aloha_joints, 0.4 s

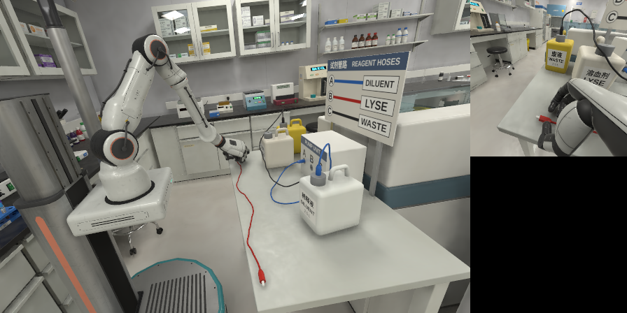R joints -41 31 126 31 -27 37, 519 403 13, 4 49 -87, 100 -10 0, 13, tips 24 42 154, 25 91 157, 9 62 105, -14 57 94, -30 55 84. Torso joints 519. Base. Camera 370 -725 495, 11 92 -38, 98 -17 -11
[-0.713, 0.540, 2.196, 0.542, -0.478, 0.651, 0.10, 0.024, 0.042, 0.154, 0.025, 0.091, 0.157, 0.009, 0.062, 0.105, -0.014, 0.057, 0.094, -0.030, 0.055, 0.084, 0.519, 0.000, 0.000, 0.000]

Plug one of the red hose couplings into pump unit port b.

[-0.721, 0.568, 2.182, 0.547, -0.495, 0.663, 0.09, 0.024, 0.042, 0.154, 0.024, 0.090, 0.156, 0.009, 0.062, 0.105, -0.014, 0.057, 0.093, -0.030, 0.055, 0.084, 0.519, 0.000, 0.000, 0.000]
